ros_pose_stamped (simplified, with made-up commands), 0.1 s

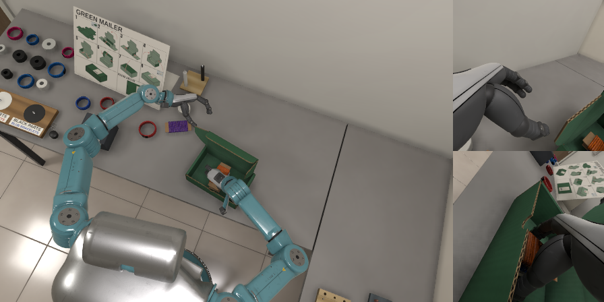R 484 -11 13, 21 -3 -98, 25 97 3, 96, tips 15 -14 122, 22 107 124, 5 107 125. L 635 151 151, -20 -76 -62, -97 26 0, 64, tips 15 -8 125, 21 -86 126, 4 -86 125. Base. Camera 109 -167 1381, 34 13 -93, 48 -88 5
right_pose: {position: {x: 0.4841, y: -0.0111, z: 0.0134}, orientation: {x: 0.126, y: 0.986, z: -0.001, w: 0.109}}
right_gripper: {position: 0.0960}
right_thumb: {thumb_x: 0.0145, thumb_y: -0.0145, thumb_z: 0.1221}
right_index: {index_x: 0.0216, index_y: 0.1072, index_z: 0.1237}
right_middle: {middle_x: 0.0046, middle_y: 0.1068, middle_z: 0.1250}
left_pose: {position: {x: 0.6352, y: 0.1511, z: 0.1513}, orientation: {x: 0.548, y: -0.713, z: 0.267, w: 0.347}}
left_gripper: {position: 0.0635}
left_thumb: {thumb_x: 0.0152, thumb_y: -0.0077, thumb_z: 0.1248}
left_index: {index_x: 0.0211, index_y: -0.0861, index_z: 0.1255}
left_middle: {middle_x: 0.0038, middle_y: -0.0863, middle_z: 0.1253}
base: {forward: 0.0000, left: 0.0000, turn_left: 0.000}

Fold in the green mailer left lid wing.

right_pose: {position: {x: 0.4834, y: -0.0138, z: 0.0004}, orientation: {x: 0.127, y: 0.986, z: 0.009, w: 0.104}}
right_gripper: {position: 0.0910}
right_thumb: {thumb_x: 0.0203, thumb_y: -0.0041, thumb_z: 0.1251}
right_index: {index_x: 0.0220, index_y: 0.1069, index_z: 0.1238}
right_middle: {middle_x: 0.0044, middle_y: 0.1073, middle_z: 0.1251}
left_pose: {position: {x: 0.6136, y: 0.1340, z: 0.1469}, orientation: {x: 0.552, y: -0.709, z: 0.269, w: 0.346}}
left_gripper: {position: 0.0639}
left_thumb: {thumb_x: 0.0148, thumb_y: -0.0073, thumb_z: 0.1247}
left_index: {index_x: 0.0211, index_y: -0.0860, index_z: 0.1255}
left_middle: {middle_x: 0.0038, middle_y: -0.0856, middle_z: 0.1254}
